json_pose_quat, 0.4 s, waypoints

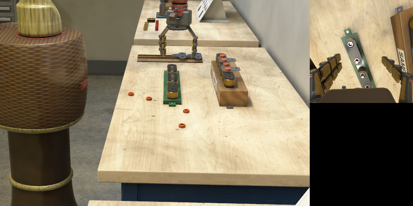R 516 238 105, 0 0 -100, 100 -7 0, 111. Base. Camera 891 -1743 623, -22 92 -34, 97 23 1
{"arm": {"position": [0.516, 0.238, 0.105], "rotation": [0.001, 0.732, 0.681, 0.000], "gripper": 0.111}, "base": [0.000, 0.000, 0.000]}

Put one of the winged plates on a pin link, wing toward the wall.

{"arm": {"position": [0.504, 0.321, 0.105], "rotation": [-0.002, 0.545, 0.839, 0.004]}}
